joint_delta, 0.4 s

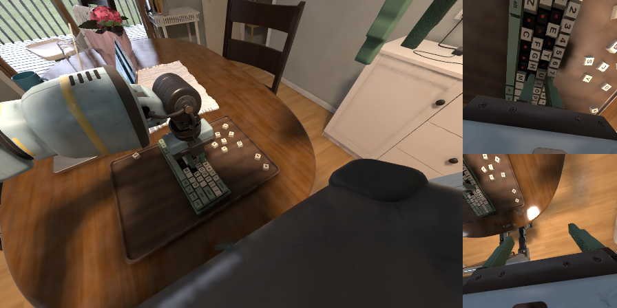R joints 47 128 19 115 -42 100 -149, 330 -373 346, 0 0 -100, 0 -100 0, 110. L joints 131 0 -100 82 -82 81 -93, 491 -73 53, 0 0 -100, 11 -99 0, 22. Torso joints 300. Base. Camera 212 -36 428, 53 -29 -79, -48 -88 0

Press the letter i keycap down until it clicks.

L503501502508501501507509
